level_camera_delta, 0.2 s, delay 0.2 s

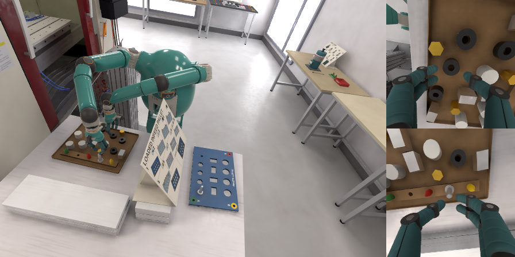R -372 858 699, 0 100 0, 97 0 -25, 20, tips 0 -19 145, 12 18 147, -12 18 147. L -363 907 904, -1 100 1, -8 1 -100, 48, tips 0 33 146, 12 -32 147, -12 -32 147. Base. Camera 969, 10 67 74, 99 -15 0

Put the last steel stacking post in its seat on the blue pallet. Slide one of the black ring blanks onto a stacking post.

R493547503500500500495t500504500i500495500m500495500 L499527496500499500495t500496500i500504500m500505500 B500500500
